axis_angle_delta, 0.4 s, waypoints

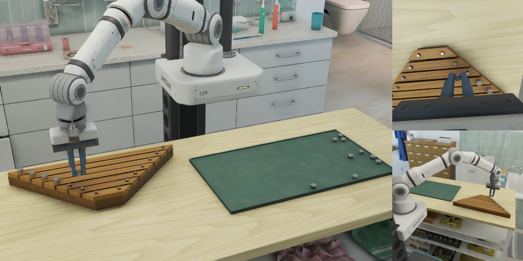R 527 -532 97, 0 0 -100, -1 -100 0, 14. Base. Camera 1626 -635 746, -83 32 -45, 36 93 1

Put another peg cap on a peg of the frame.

position: -1.2 -2.5 -0.4; rotation: -0.98 -0.21 0.07 0.2; gripper: 0.0
base: 0.0 0.0 0.0
